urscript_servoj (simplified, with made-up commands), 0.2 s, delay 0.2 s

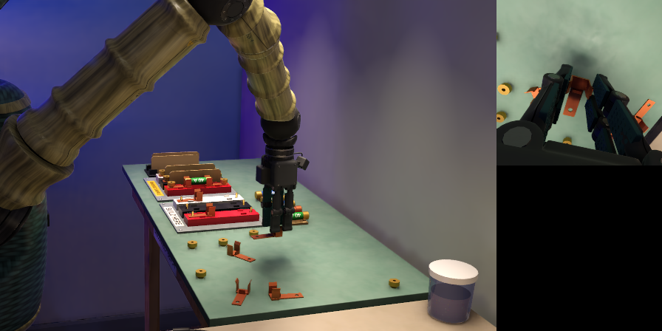R joints 140 20 33 110 -48 -52 53, 688 -106 101, 1 -1 -100, -5 -100 1, 30. Torso joints 563. Base. Camera -19 -1398 621, 42 87 -26, 90 -43 3
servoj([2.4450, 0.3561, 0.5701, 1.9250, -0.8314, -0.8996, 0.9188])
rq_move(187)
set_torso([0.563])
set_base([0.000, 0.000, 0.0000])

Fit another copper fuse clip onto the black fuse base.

servoj([2.4198, 0.1862, 0.6826, 1.8607, -0.7437, -0.9106, 1.0482])
rq_move(193)
set_base([0.000, 0.000, -0.0003])
